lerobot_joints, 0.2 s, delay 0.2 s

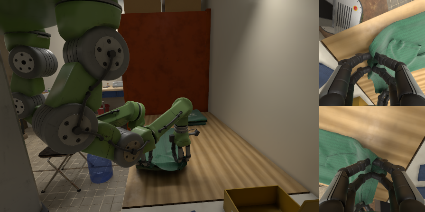R joints 4 -33 72 66 139 127 -105, 439 -207 100, 5 7 -100, -56 -83 -9, 0, tips 19 -9 145, 18 8 145, -18 4 143, -18 -5 144. L joints -51 -25 57 78 41 -129 -66, 332 -86 100, 13 -4 -99, 94 31 12, 1, tips 19 9 145, 18 -8 144, -18 -8 144, -18 8 144. Torso joints 772. Base. Camera -153 -552 533, 77 59 -25, 60 -80 -5
{"right_j1.pos": 4.4, "right_j2.pos": -33.1, "right_j3.pos": 71.9, "right_j4.pos": 65.8, "right_j5.pos": 139.0, "right_j6.pos": 127.4, "right_j7.pos": -104.8, "right_grip.pos": 0, "right_thumb_x.pos": 18.6, "right_thumb_y.pos": -8.7, "right_thumb_z.pos": 144.6, "right_index_x.pos": 18.4, "right_index_y.pos": 7.5, "right_index_z.pos": 144.5, "right_middle_x.pos": -18.4, "right_middle_y.pos": 4.4, "right_middle_z.pos": 143.3, "right_ring_x.pos": -18.4, "right_ring_y.pos": -5.3, "right_ring_z.pos": 143.7, "left_j1.pos": -51.5, "left_j2.pos": -25.0, "left_j3.pos": 56.7, "left_j4.pos": 77.6, "left_j5.pos": 41.4, "left_j6.pos": -128.5, "left_j7.pos": -66.1, "left_grip.pos": 1, "left_thumb_x.pos": 18.6, "left_thumb_y.pos": 9.1, "left_thumb_z.pos": 144.6, "left_index_x.pos": 18.4, "left_index_y.pos": -8.0, "left_index_z.pos": 143.7, "left_middle_x.pos": -18.4, "left_middle_y.pos": -8.3, "left_middle_z.pos": 144.1, "left_ring_x.pos": -18.4, "left_ring_y.pos": 7.5, "left_ring_z.pos": 144.0, "t1.pos": 771.9, "forward.pos": 0.0, "left.pos": 0.0, "turn_left.pos": 0.0}

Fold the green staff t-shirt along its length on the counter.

{"right_j1.pos": 3.7, "right_j2.pos": -32.4, "right_j3.pos": 74.8, "right_j4.pos": 65.8, "right_j5.pos": 137.3, "right_j6.pos": 131.6, "right_j7.pos": -103.5, "right_grip.pos": 0, "right_thumb_x.pos": 18.0, "right_thumb_y.pos": 11.5, "right_thumb_z.pos": 133.4, "right_index_x.pos": 18.4, "right_index_y.pos": -21.6, "right_index_z.pos": 126.3, "right_middle_x.pos": -18.4, "right_middle_y.pos": -21.5, "right_middle_z.pos": 127.2, "right_ring_x.pos": -18.4, "right_ring_y.pos": 21.4, "right_ring_z.pos": 127.5, "left_j1.pos": -50.0, "left_j2.pos": -27.0, "left_j3.pos": 61.3, "left_j4.pos": 78.5, "left_j5.pos": 43.4, "left_j6.pos": -132.4, "left_j7.pos": -61.2, "left_grip.pos": 0, "left_thumb_x.pos": 18.7, "left_thumb_y.pos": -10.1, "left_thumb_z.pos": 134.3, "left_index_x.pos": 18.4, "left_index_y.pos": 19.0, "left_index_z.pos": 127.7, "left_middle_x.pos": -18.4, "left_middle_y.pos": 20.5, "left_middle_z.pos": 127.1, "left_ring_x.pos": -18.4, "left_ring_y.pos": -20.6, "left_ring_z.pos": 127.0, "t1.pos": 771.9, "forward.pos": 0.0, "left.pos": 0.1, "turn_left.pos": 0.0}
